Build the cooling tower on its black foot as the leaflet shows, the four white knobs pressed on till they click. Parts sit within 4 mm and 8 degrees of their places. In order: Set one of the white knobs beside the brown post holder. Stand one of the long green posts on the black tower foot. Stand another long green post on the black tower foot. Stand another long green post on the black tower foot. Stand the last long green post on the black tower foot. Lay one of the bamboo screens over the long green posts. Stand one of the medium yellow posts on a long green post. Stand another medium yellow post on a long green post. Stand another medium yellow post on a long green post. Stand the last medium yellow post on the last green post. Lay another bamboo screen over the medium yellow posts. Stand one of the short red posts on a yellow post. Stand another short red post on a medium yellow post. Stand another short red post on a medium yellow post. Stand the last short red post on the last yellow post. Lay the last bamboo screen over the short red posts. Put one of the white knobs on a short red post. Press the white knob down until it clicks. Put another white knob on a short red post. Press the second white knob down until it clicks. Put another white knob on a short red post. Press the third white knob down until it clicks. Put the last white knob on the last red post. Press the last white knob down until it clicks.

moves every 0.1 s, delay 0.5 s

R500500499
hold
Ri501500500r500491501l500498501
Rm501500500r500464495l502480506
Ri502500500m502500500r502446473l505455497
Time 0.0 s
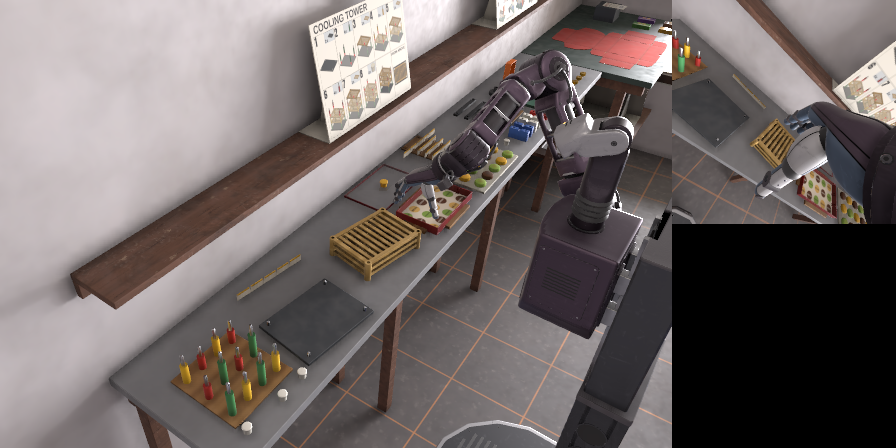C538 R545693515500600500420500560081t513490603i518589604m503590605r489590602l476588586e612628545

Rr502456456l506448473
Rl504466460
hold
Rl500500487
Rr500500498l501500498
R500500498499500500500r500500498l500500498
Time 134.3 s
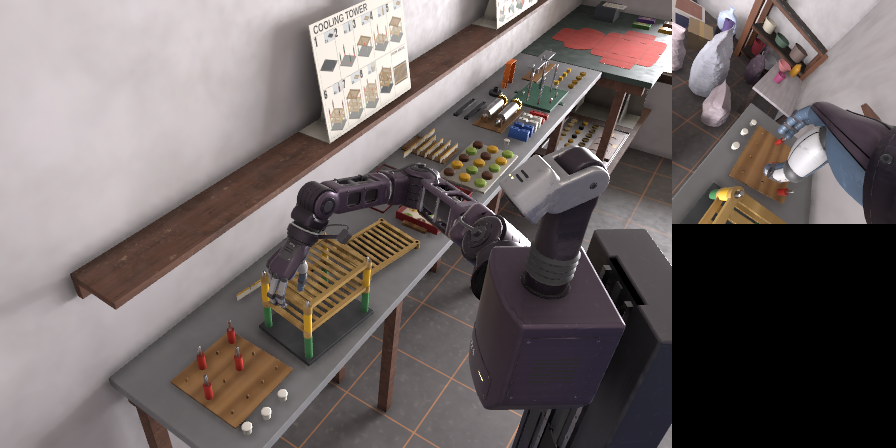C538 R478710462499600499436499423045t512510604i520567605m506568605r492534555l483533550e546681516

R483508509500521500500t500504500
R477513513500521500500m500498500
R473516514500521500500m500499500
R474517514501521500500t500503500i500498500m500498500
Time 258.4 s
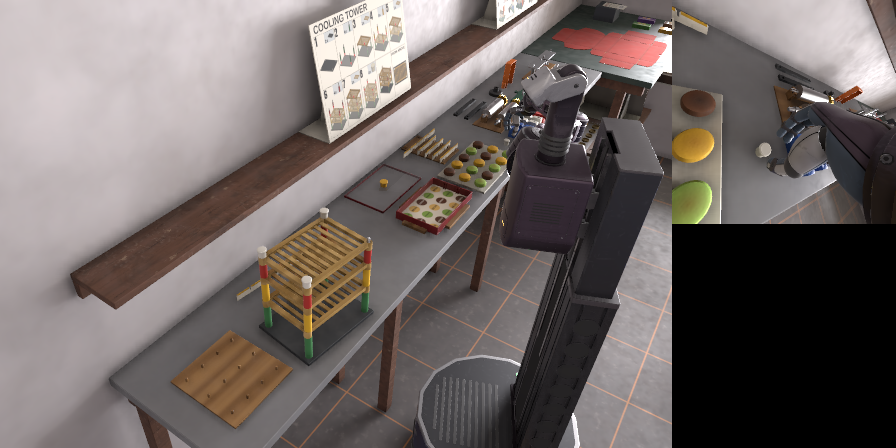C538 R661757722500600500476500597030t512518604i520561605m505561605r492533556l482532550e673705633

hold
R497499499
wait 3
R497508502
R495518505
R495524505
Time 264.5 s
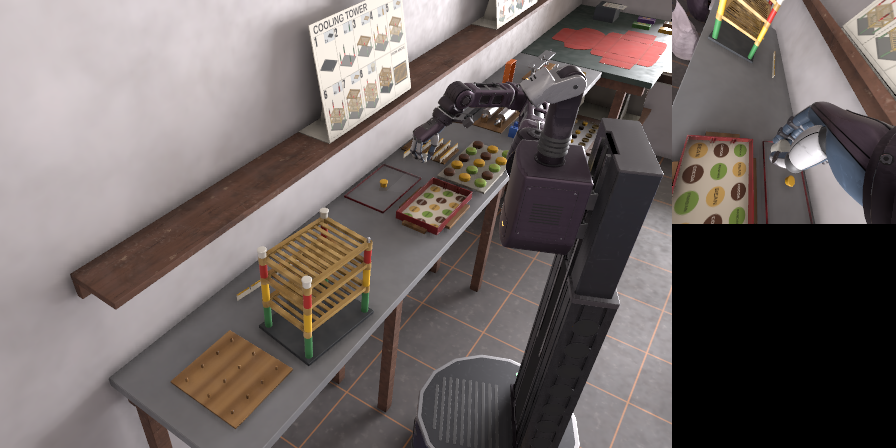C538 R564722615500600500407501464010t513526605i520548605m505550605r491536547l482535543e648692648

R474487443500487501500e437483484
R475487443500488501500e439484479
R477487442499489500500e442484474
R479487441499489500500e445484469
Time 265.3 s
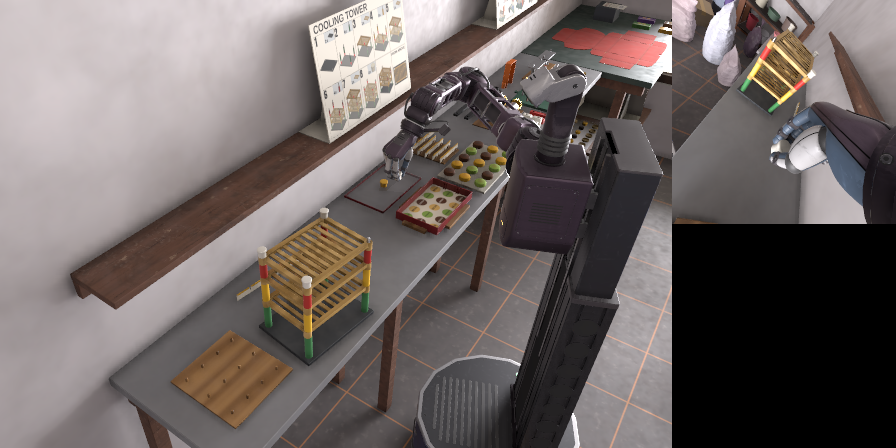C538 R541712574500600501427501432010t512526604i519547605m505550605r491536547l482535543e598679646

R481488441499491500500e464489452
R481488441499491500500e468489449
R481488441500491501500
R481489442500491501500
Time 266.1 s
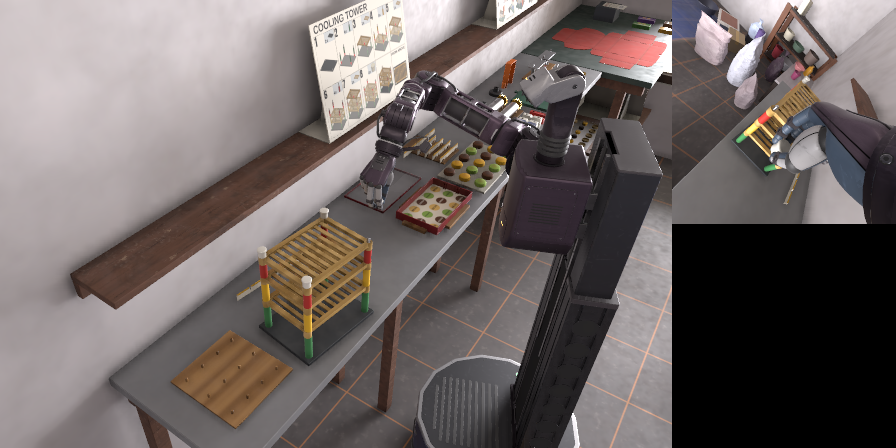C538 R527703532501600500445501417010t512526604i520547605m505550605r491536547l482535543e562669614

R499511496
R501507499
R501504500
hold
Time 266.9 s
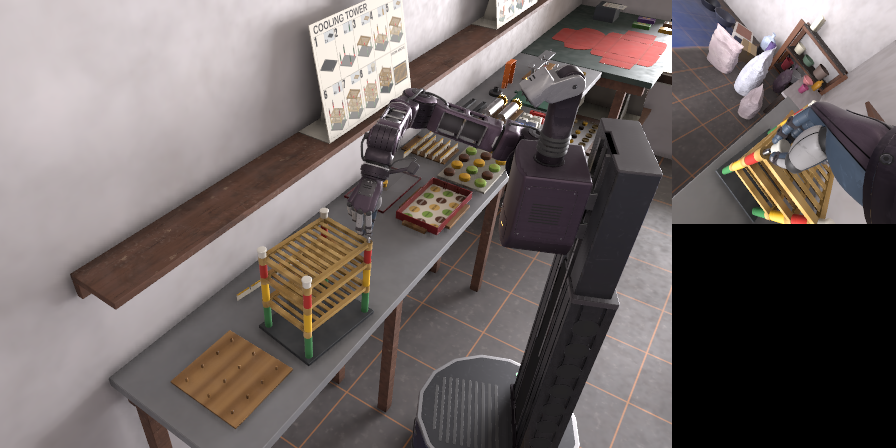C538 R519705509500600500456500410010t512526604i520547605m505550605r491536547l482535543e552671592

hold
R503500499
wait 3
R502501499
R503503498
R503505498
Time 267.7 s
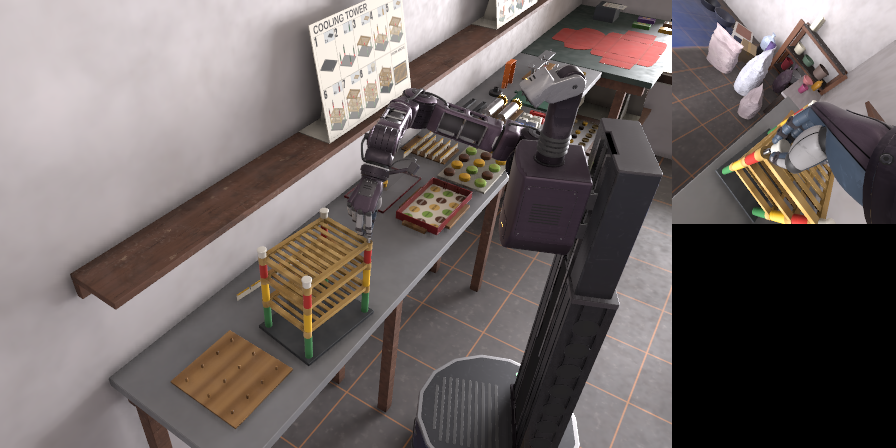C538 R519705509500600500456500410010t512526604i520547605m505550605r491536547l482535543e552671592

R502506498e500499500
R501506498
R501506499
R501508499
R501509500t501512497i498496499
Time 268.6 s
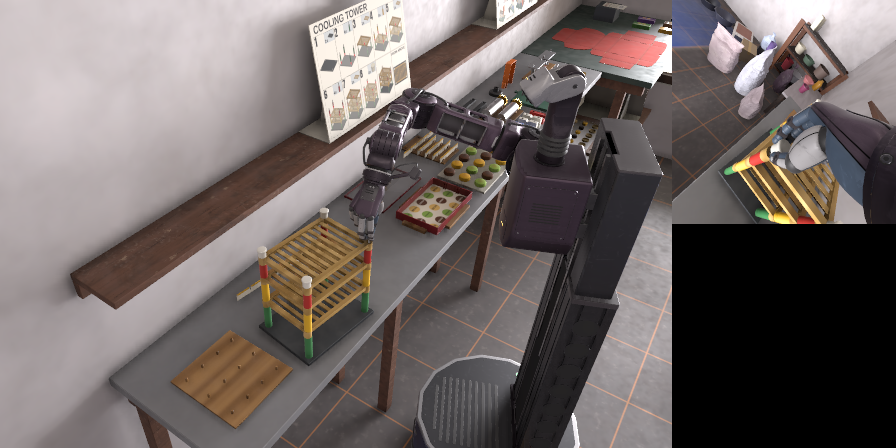C538 R520708509500600500456500410010t512526604i520547605m505550605r491536547l482535543e552672593

Rt500511496m500492496
Rt500505499i500498500m500497499
Rt500499500i500501500m500501500
Rt500498500i500503500m500503500
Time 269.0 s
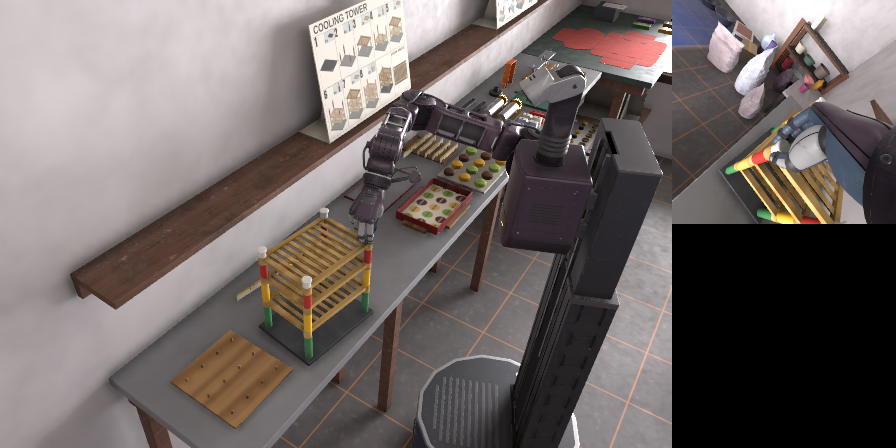C538 R520710509500600500456500410010t513526605i519548606m505550605r491536547l482535543e552673593

Rt500496500i500505500m500504500
Rt500490500i500514500m500510500r500500501l500500501
Rt500493500m500510500r500498505l501498504
Rt500496500i500508500m500506500r500499504l500499503
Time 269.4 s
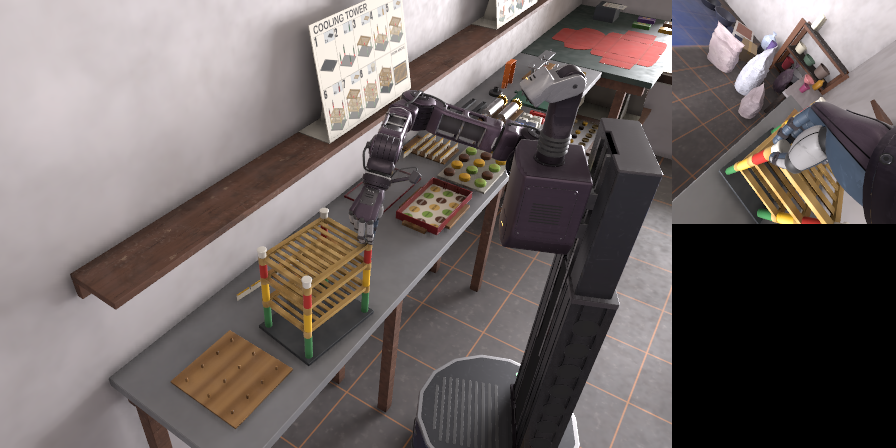C538 R520710509500600500456500410010t513526605i519548606m505550605r491536547l482535543e552673593

Ri500502500l501498504
Rt500501500r501498503l500500503
Rr501498503l500500501
R501494499l500500501
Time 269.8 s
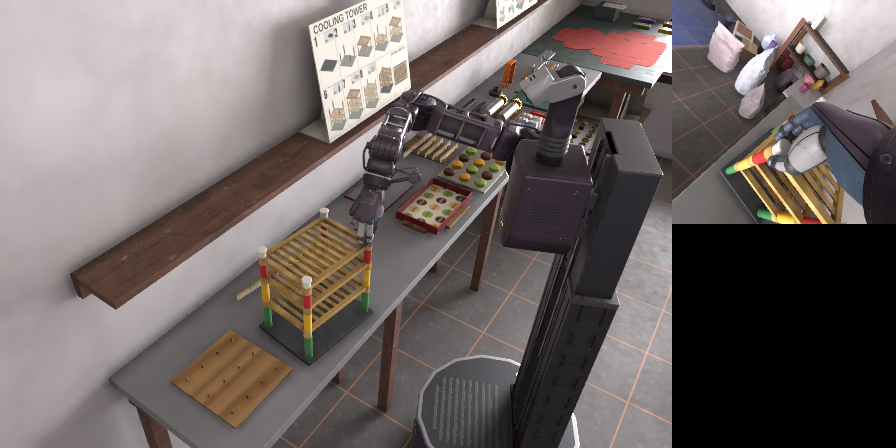C538 R520711509500600500456500410025t513519605i520557606m505557605r491536547l481535543e552673593

R501488499i500499500r500501503l501499502
R502484502
R503486505
R505490510
R506495512
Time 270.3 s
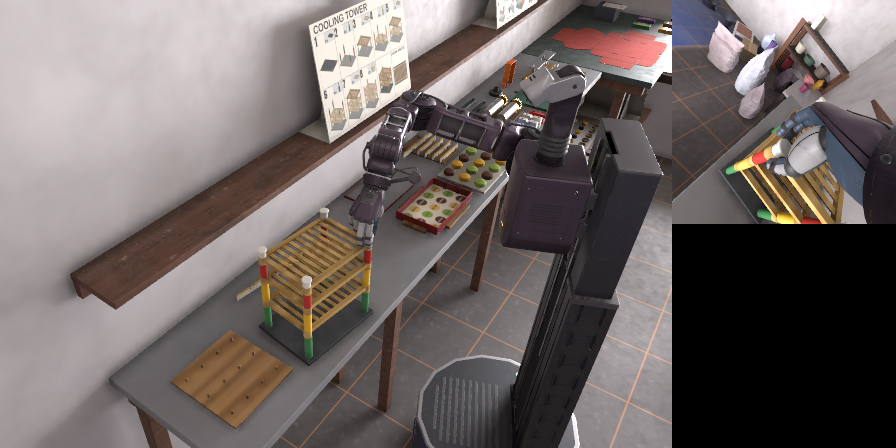C538 R520711509500600500456500410031t513517605i519561606m505561605r492533553l482534548e552673593

R506499510
R503500505
hold
hold
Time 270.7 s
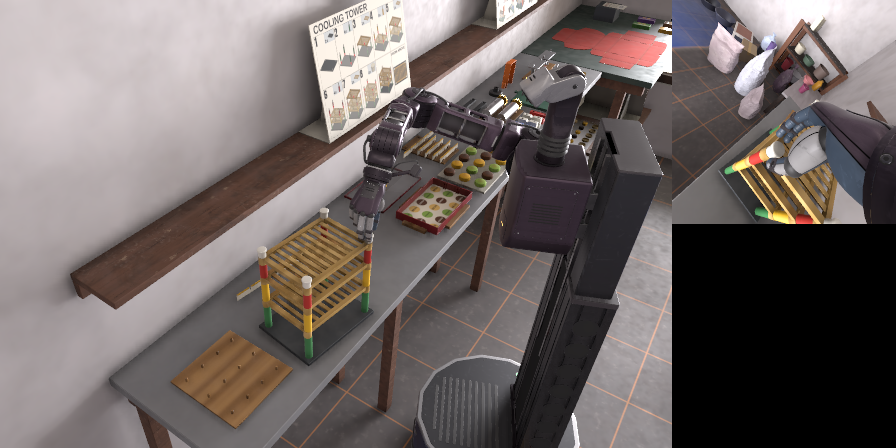C538 R520706510500600500456500410030t513518605i519560606m505561605r492534556l482533550e552671593

R501500499
hold
R501503499
R501506499
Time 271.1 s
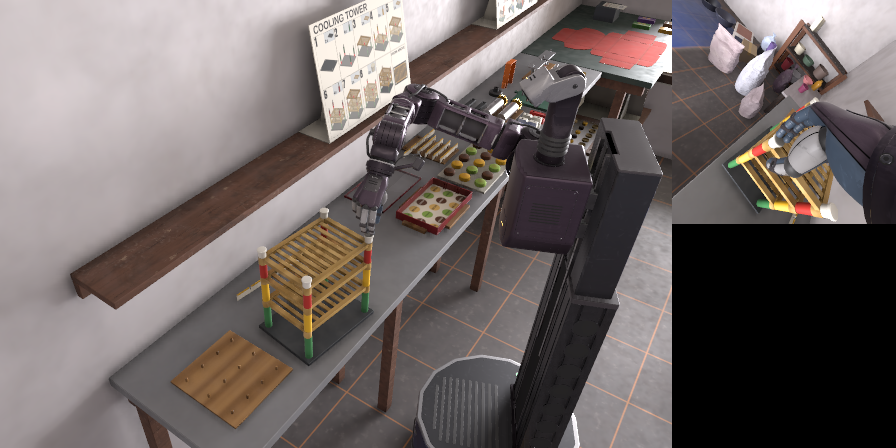C538 R522705514499600500456500410030t513518605i519560606m505561605r492534556l482533550e554671597

R501510499
R501513499
R500517499i501501500
R499521500
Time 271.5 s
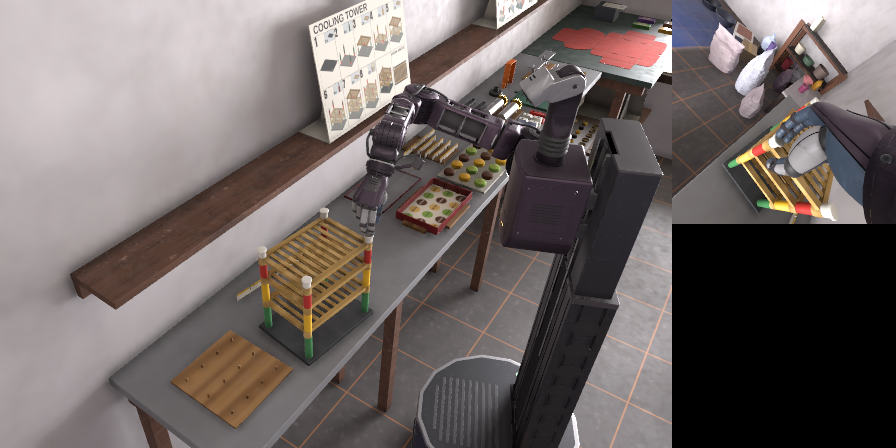C538 R522705514500600500456500410030t513518605i519560606m505561605r492534556l482533550e554671597

R499521501i501502500m501501501
R500521501i501503501m501502502
Ri501504502
Rm501504504
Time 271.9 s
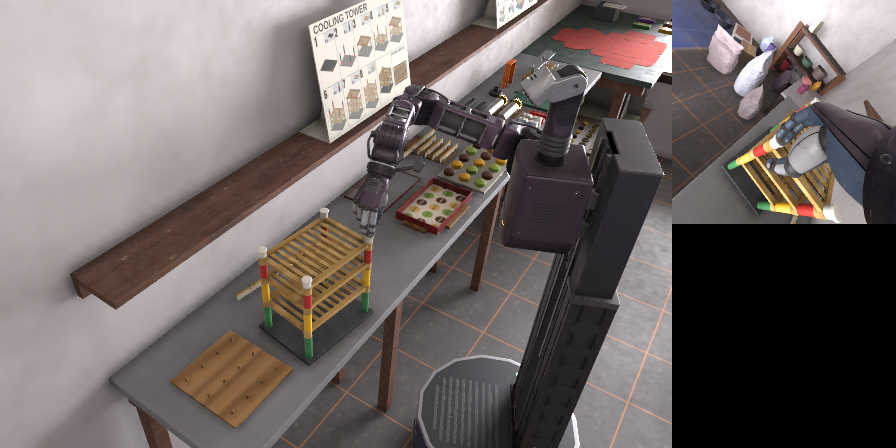C538 R522706513498600498456498410029t513518605i519559605m505560604r492534556l482533550e553672598

Ri501506503
Rm501505504
Ri501507503m501506504
Ri501507503m501506504
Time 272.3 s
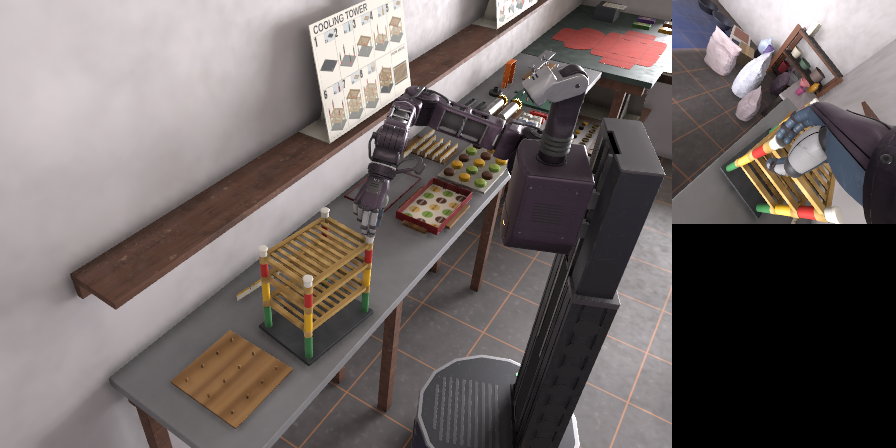C538 R522707513497600497456496410028t513518605i520558603m505558603r492534556l482533550e553673598

R499516500i501507502
R498509500m501505504e500496496
R497503498
R496497495
R496496490i501504501
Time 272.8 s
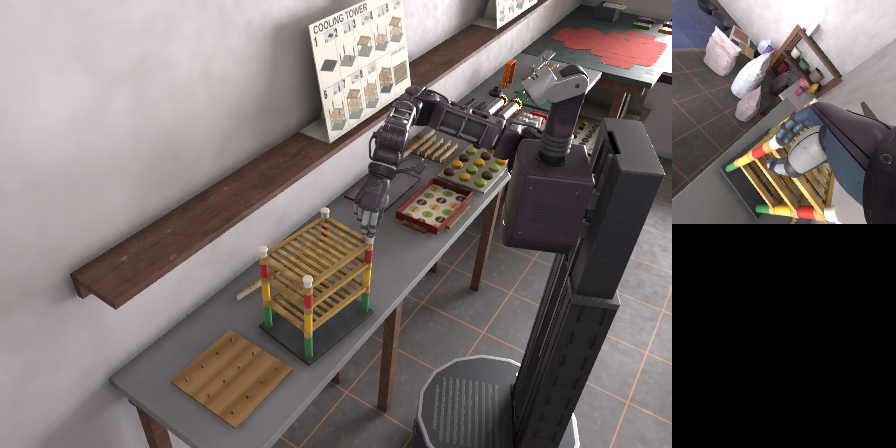C538 R522706513497600496456495410029t513518605i520559605m505559604r492534556l482533550e553673598

R495499486i500498500m500504502
R496504487i499495499m499499499
R498509492m499497498
R500510497m499496497
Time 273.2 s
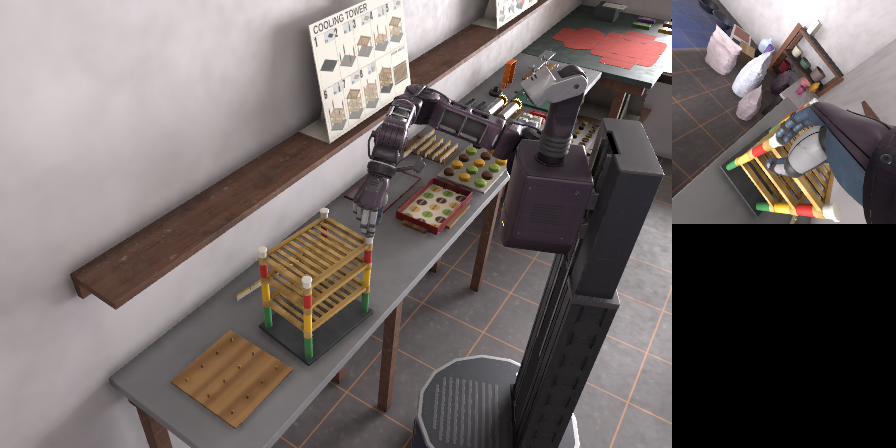C538 R522706514498600498456497410031t513518605i520562606m506561606r492534556l482533550e554671598

Rm500498498
hold
hold
Rt500506500i500494500m500495500
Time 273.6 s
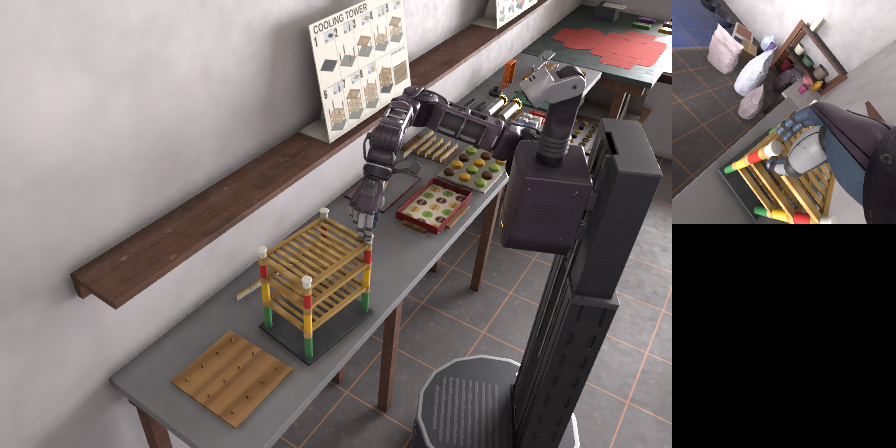C538 R520706510500600500456500410033t513518605i521563606m506564608r492534556l482533550e552671593

hold
Rt500506500i500494500m500495500
Rt500505500i500493500m500495500
Rt500505500i500494500m500495500
Rt500501500i500493500m500499500
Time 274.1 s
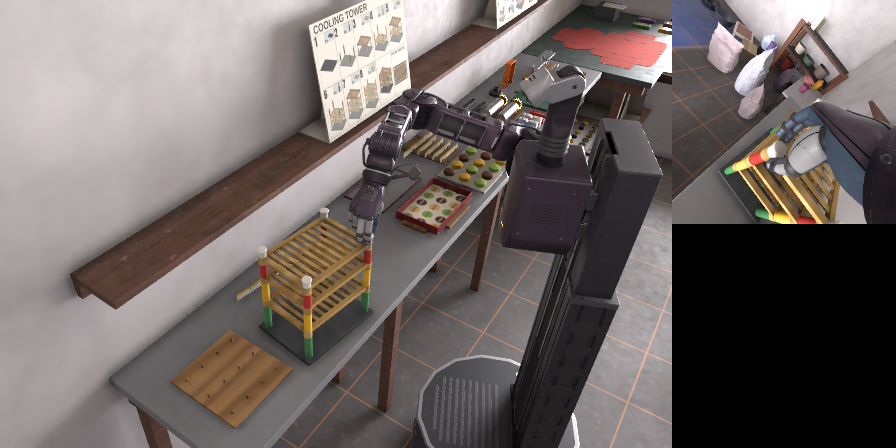C538 R520708509500600500456500410030t513518605i520561606m505561605r492534556l482533550e552672593

Rt500506498i500498499m500498499r500500499
Rt501511497i499497498m500497498r500500498l500500498
Rt501513496i499496498m500495498r500500497
Rt501510497i499496498m500496498
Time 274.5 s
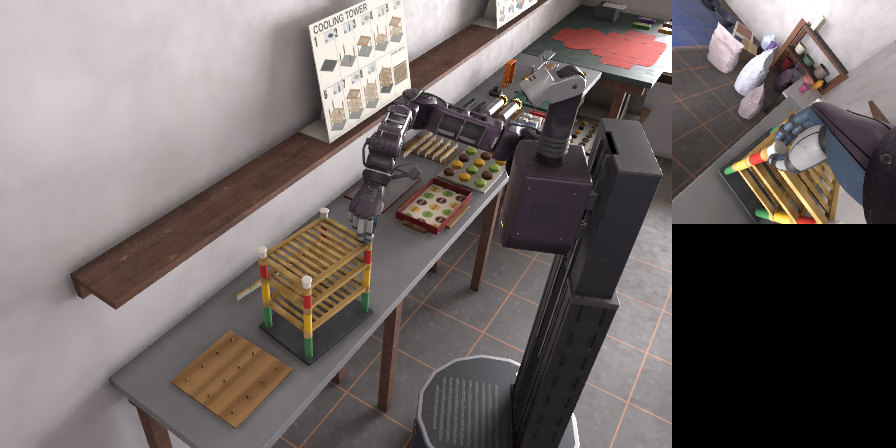C538 R520708509500600500456500410019t513523605i520555606m505556605r492534556l482533550e552672593

R501498499r500500498l501500498
R501496499r500500498
R501494499i499495499r500500498l501500498
Rr500500498l500500498
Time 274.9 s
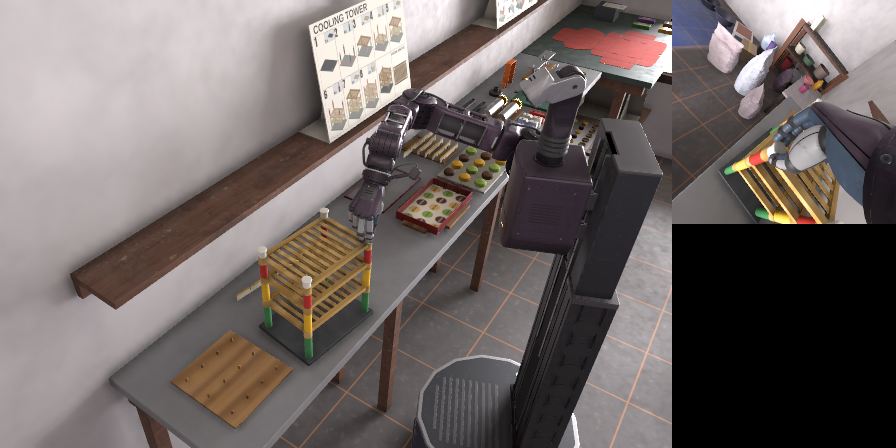C538 R520708509500600500456500410016t513524605i520551606m505554606r492534555l482533550e552672593

Rm500495498r500500498l500500498
Rr500500498l500500498
Rt501511497i499494498m499494498r499500498
R501500499t501512497l500501499
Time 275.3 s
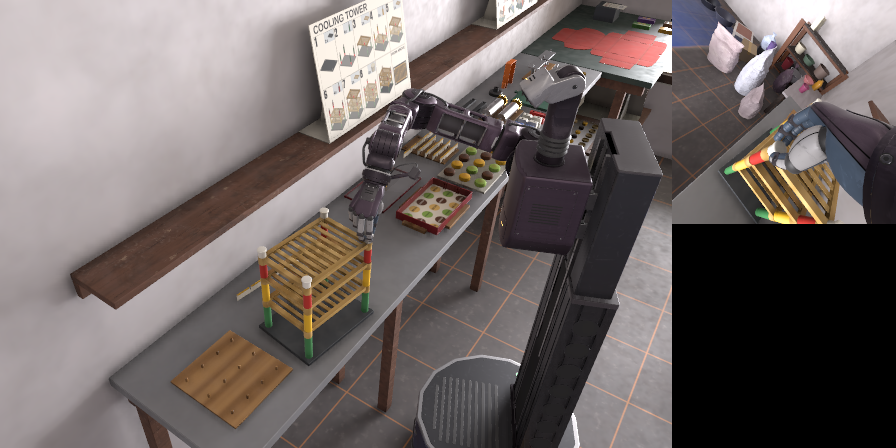C538 R520708509500600500456500410015t513525604i520552605m506555605r492534552l483533547e552672593

R501503499r500501499
R501506499t501509498i499496499m500495499r500501499
R501506499t500503499i500499499m500498499r501500500
Rt500499500i500501500m500501500r500499501l500499500
Rt500497500i500503500m500504500
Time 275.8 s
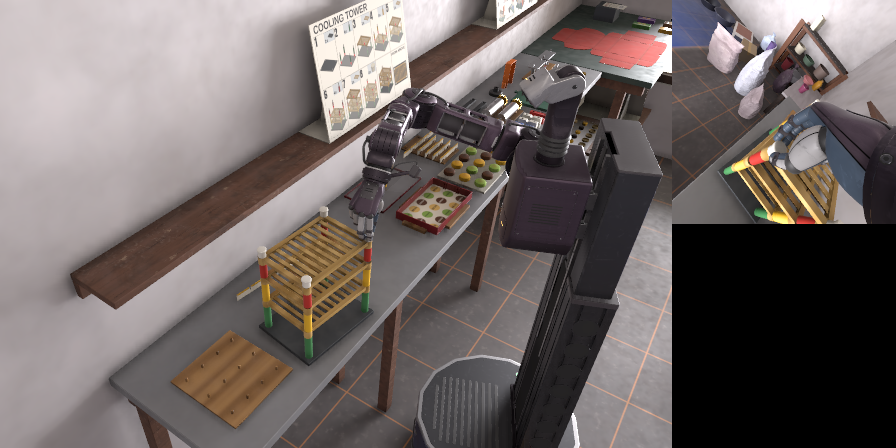C538 R520707509500600500456500410015t513525604i520552606m506555605r492533549l483533544e552671593

Rt500495500i500505500m500506500
Rt500493500i500509500m500507500r500500502l500500503
Rt500495500i500507500m500503500r500501504l500500503
Rt500498500i500504500r500500504l500500505
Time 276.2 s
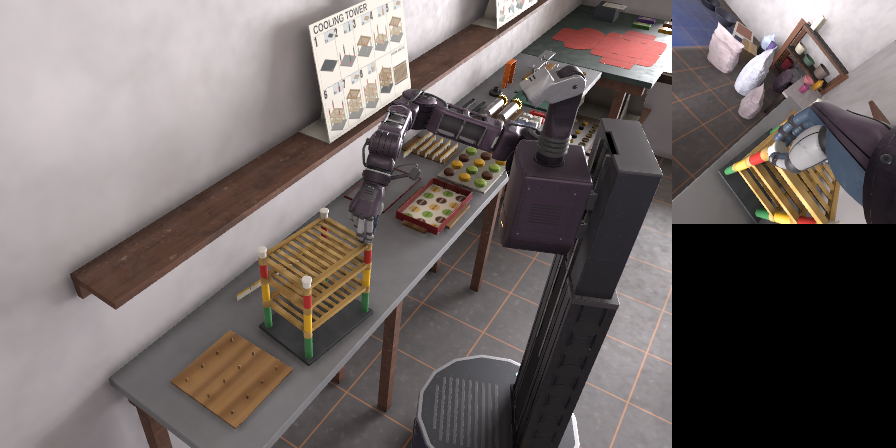C538 R520708509500600500456500410015t513525605i520552606m505554605r492534548l482534544e552672593

Rl500500503
Rr500500502
R501498499l500500501
R503490498
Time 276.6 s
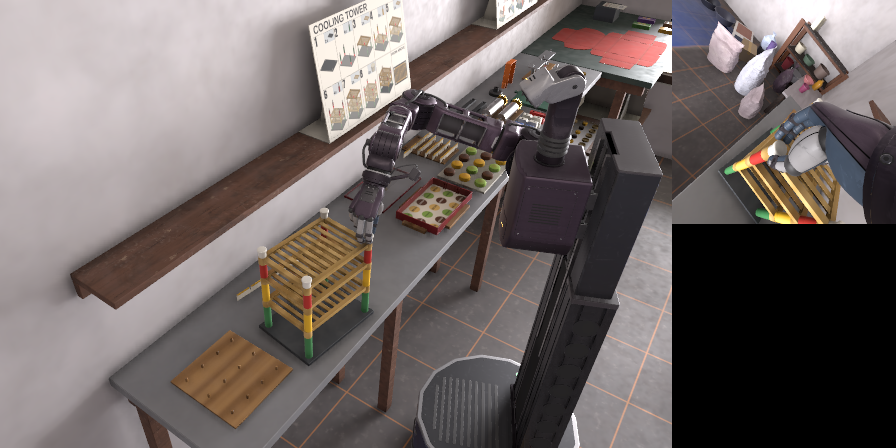C538 R520709509500600500456500410026t513520605i520557605m505560605r492533550l482533544e552672593

R507480495t500494500i500505500m501506500r500500501
R517473488t500483500i500517500m501517500
R527472480t500481500i500519500m500519500
R535474474m500514500e506472483
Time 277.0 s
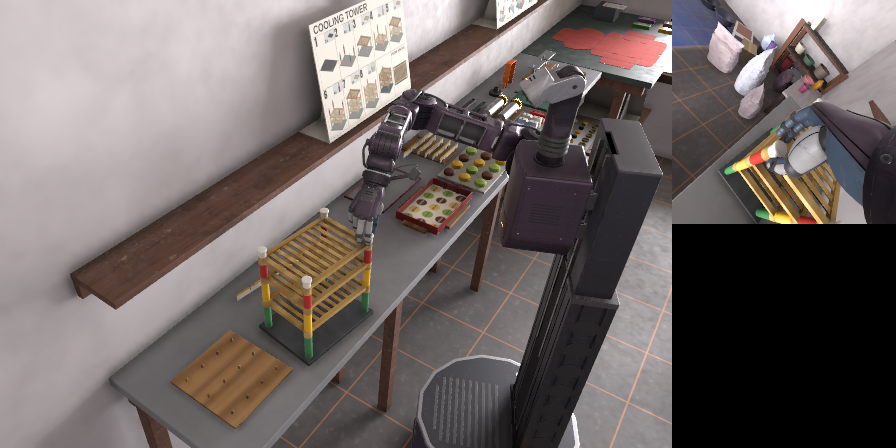C538 R520709509500600500456500410030t513518605i520561605m505561605r492533554l482533549e552672593

R538477472e506473481
R536480474
R531483477
R523487483
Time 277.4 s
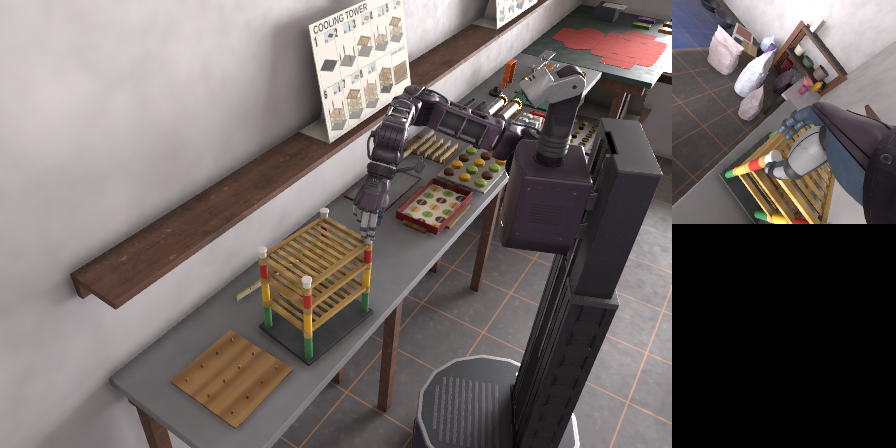C538 R522703508500600500456500410042t512512605i520567606m505567605r492533555l482533549e553669591

R517492488
R509496493
hold
hold
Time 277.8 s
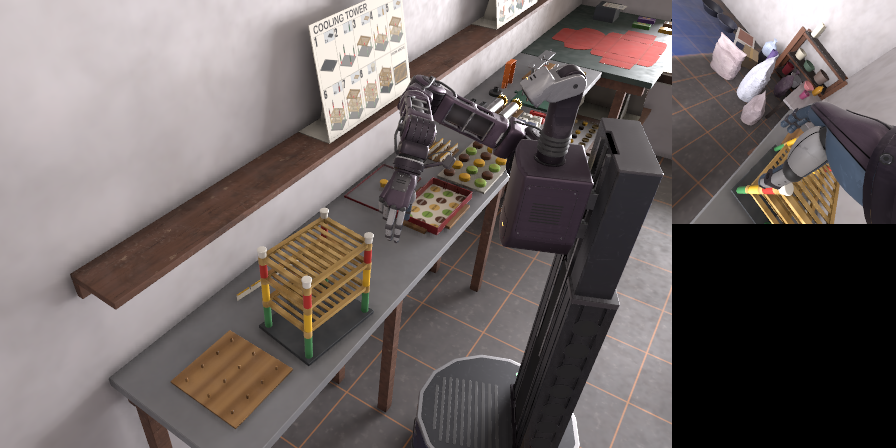C538 R537693497499600500456500410070t512498605i520581606m505581605r492533555l482533549e555659585

hold
hold
hold
hold
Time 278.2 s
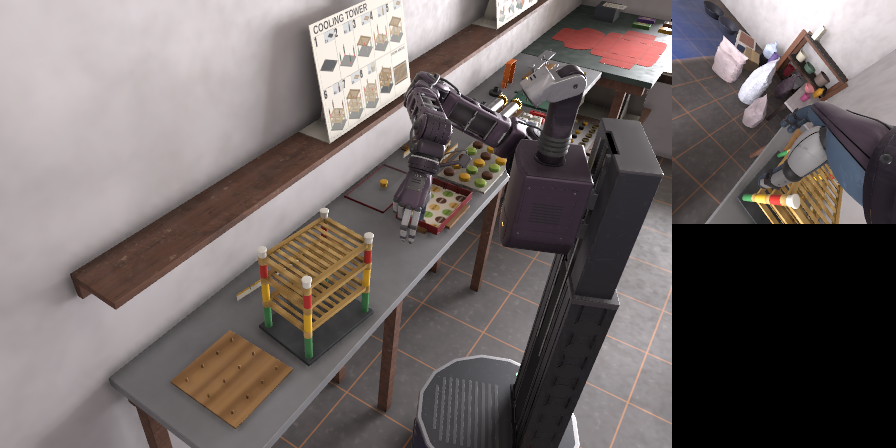C538 R542690493499600500456500410070t512498605i520581606m505581605r492533555l482533549e556656581

R500500500
hold
hold
hold
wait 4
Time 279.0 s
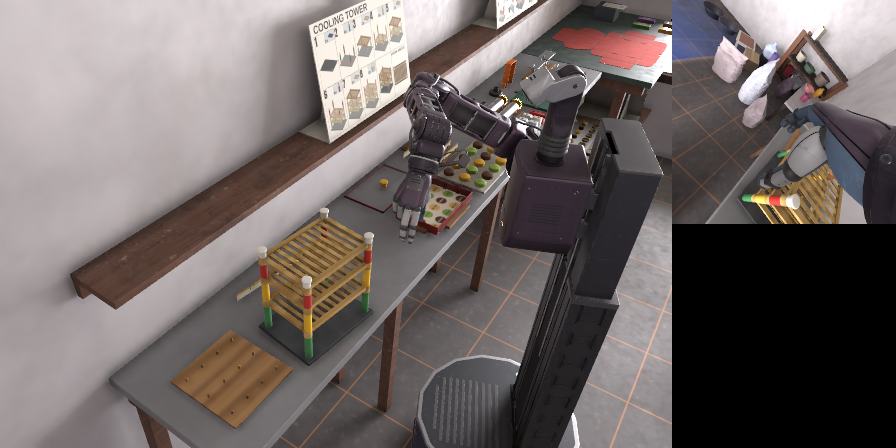C538 R542690493500600500456500410070t512498605i520581606m505581605r492533555l482533549e556656581

hold
hold
hold
hold
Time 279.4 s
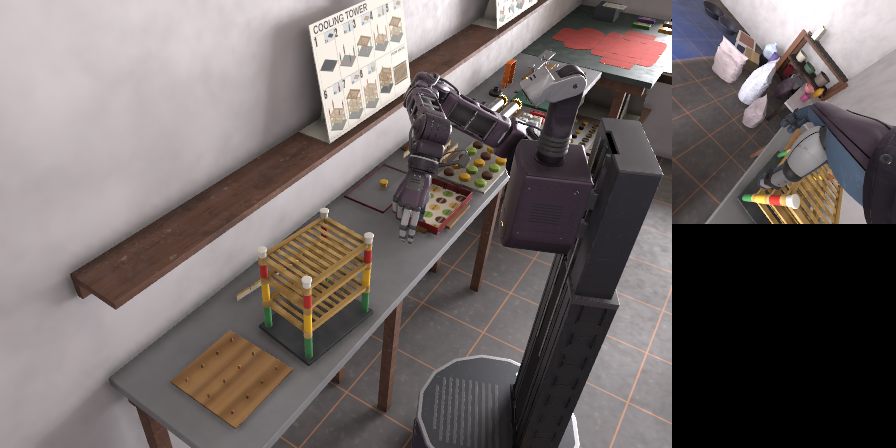C538 R542690493500600500456500410070t512498605i520581606m505581605r492533555l482533549e556656581

hold
hold
hold
hold
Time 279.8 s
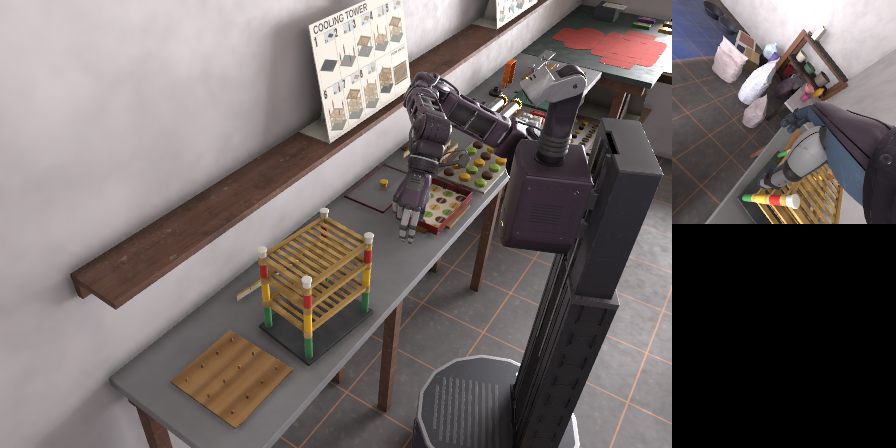C538 R542690493500600500456500410070t512498605i520581606m505581605r492533555l482533549e556656581

done
